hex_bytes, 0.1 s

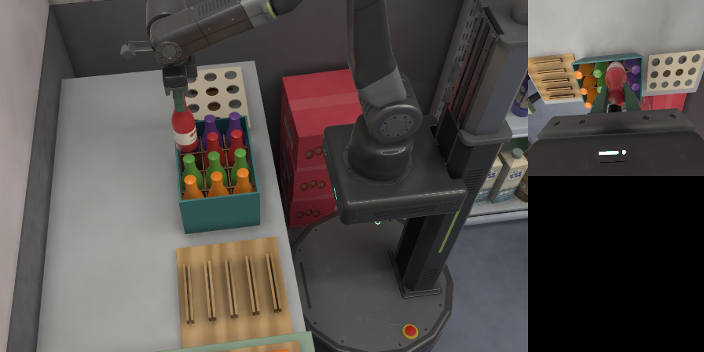R -187 943 926, -1 100 0, -13 -1 99, 27. Base. Camera 1238, 0 79 61, 100 0 0

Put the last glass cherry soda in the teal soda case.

8027FE809800800800FFF800800800
